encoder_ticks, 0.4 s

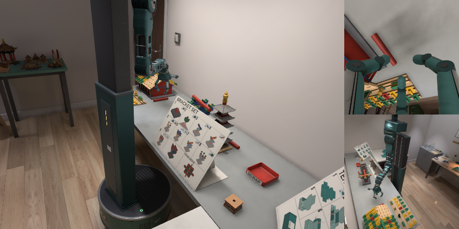R joints -30 -7 98 -3 -46 -166, 376 180 120, 3 14 -99, -94 -32 -7, 51, tips 0 -34 152, 29 17 153, -30 17 153. Torso joints 833. Base. Camera -648 -1053 729, 60 66 -45, 75 -66 5
1712,1968,3163,2012,1520,162,51,0,-34,152,29,17,153,-30,17,153,833,0,0,2048

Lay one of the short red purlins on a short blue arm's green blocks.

1688,2000,3109,1983,1536,202,39,0,-26,152,24,14,153,-25,14,153,833,0,0,2048
